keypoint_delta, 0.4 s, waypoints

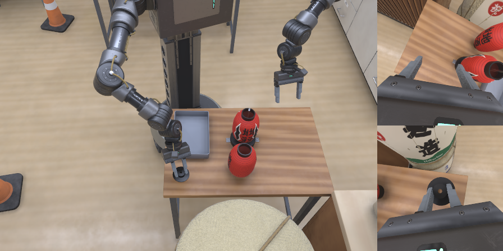R -50 1209 623, 18 85 -49, -93 0 -36, 32. L 411 1050 893, 10 88 -46, -98 0 -22, 85. Base. Camera 2032, -1 81 58, 100 1 0

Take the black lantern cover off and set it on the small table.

R494556496465499482524499508 L500500500501500499501501501 B500500500
